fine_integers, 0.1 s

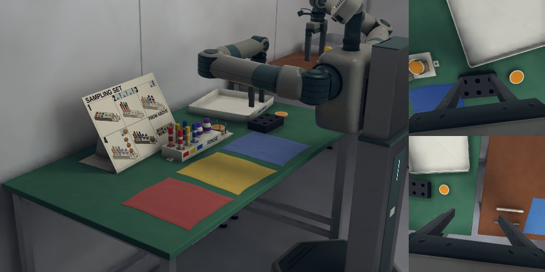R 420 -430 258, 0 0 -100, 0 -100 0, 128. L 500 -67 104, 0 1 -100, 4 -100 -1, 75. Base. Camera -820 2006 899, 57 -73 -36, -79 -62 1
41954,-43044,25830,31416,20,24,12800,50043,-6657,10442,-31316,-668,72,7543,0,0,0

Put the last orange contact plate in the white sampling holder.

41947,-43041,25828,31428,18,29,12800,48614,-12775,10646,-31368,-651,28,7544,0,-1,0
